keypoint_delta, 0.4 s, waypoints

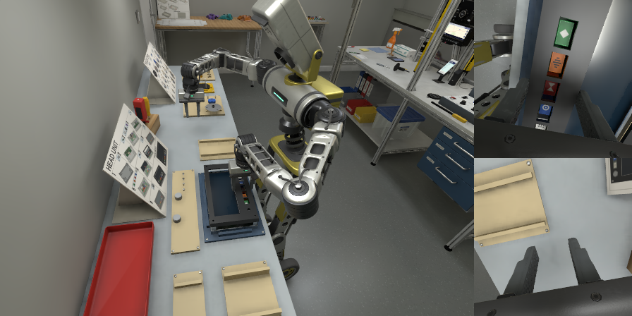R -177 613 1038, 0 100 0, -98 0 -18, 40. L 58 713 679, 0 100 0, -98 0 -18, 61. Base. Camera 1645, 3 64 77, 100 -5 0

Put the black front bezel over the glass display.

R500500500500500500500500500 L500519500509499501489499498 B500500500
